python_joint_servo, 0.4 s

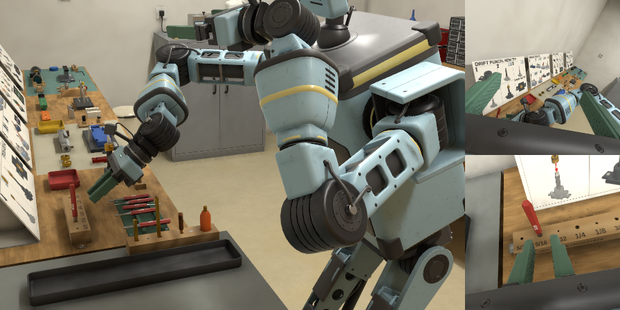R joints 116 37 -111 111 32 -67 94, 599 -161 90, 77 -1 -64, 0 -100 1, 23. L joints 94 33 -22 131 -107 68 37, 414 66 496, 50 -86 -7, -85 -51 15, 110. Torso joints 443. Base. Camera 710 1072 618, -32 -88 -34, -94 34 0
right.servo_j([2.018, 0.651, -1.938, 1.946, 0.552, -1.167, 1.649])
right.gripper.move(0.023)
left.servo_j([1.647, 0.569, -0.386, 2.285, -1.863, 1.185, 0.647])
left.gripper.move(0.110)
torso.move(0.443)
base.move(0.000, 0.000, 0.000)

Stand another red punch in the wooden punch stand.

right.servo_j([1.899, 0.658, -1.568, 1.738, 1.300, -1.466, 1.064])
left.servo_j([1.641, 0.570, -0.386, 2.286, -1.863, 1.183, 0.645])
